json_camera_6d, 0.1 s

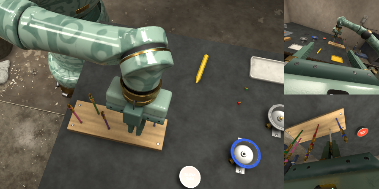R -14 71 536, -8 63 77, 95 27 -12, 7. L 150 -416 605, -18 94 -30, -98 -19 1, 110. Camera 627, 0 -40 -92
{"right": {"position": [-0.014, 0.071, 0.536], "rotation": [0.286, -0.729, 0.622, 0.955, 0.271, -0.122], "gripper": 0.007}, "left": {"position": [0.150, -0.416, 0.605], "rotation": [0.047, -0.297, -0.954, -0.982, -0.190, 0.011], "gripper": 0.110}}

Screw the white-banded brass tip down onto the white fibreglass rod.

{"right": {"position": [-0.014, 0.070, 0.536], "rotation": [0.474, -0.655, 0.589, 0.871, 0.446, -0.206], "gripper": 0.005}, "left": {"position": [0.150, -0.416, 0.604], "rotation": [0.046, -0.298, -0.954, -0.982, -0.190, 0.012], "gripper": 0.110}}
